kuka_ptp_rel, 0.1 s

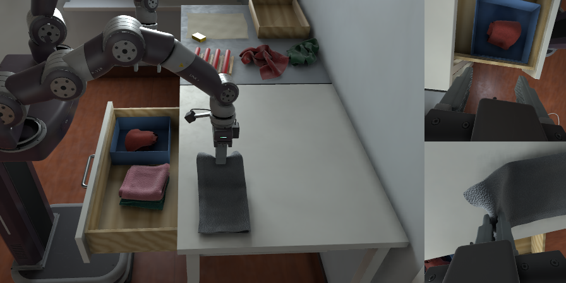R joints -6 70 -21 81 -8 51 11, 579 -158 220, -1 -11 -99, 0 -99 11, 10. L joints 21 16 22 116 23 37 -133, 347 244 273, -5 -28 -96, -100 3 4, 69. Torso joints 678. Base. Camera 493 -956 1015, 5 74 -67, 100 -5 2

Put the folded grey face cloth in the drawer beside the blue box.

R: PTP_REL {A1 0.54, A2 -0.99, A3 -0.03, A4 0.92, A5 0.58, A6 -0.33, A7 -0.42}
R: GRIP(5.3)
